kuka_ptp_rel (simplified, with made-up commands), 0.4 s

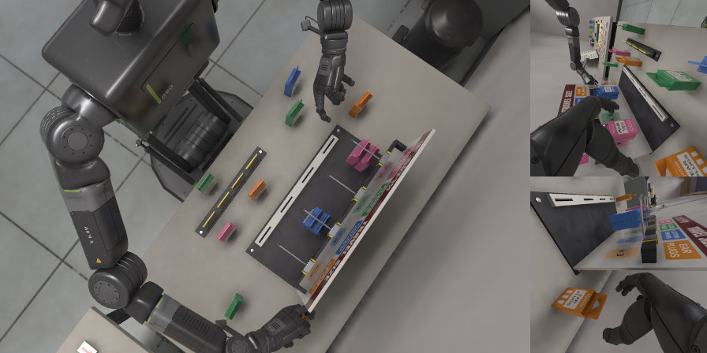R joints 48 40 -43 58 100 -55 -116, 624 -300 162, 64 2 -77, -4 100 0, 70, tips 15 4 124, 24 90 126, 6 89 125, -10 40 66, -22 39 60. L joints 6 81 -36 130 66 -20 -60, 359 241 202, 66 0 -75, 0 100 0, 96, tips 15 12 123, 24 -106 124, 7 -107 125, -10 -40 65, -21 -39 59. Torso joints 393. Base. Camera 408 -158 1302, -8 11 -99, 81 59 0

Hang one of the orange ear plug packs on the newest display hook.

R: PTP_REL {A1 -1.37, A2 -4.98, A3 0.17, A4 -11.28, A5 4.30, A6 0.38, A7 -12.77}
R: GRIP(67.3)
R: SET_thumb({thumb_x 0.0, thumb_y 1.9, thumb_z 0.0})
R: SET_index({index_x 0.0, index_y -2.2, index_z -0.2})
R: SET_middle({middle_x 0.0, middle_y -2.8, middle_z 0.0})
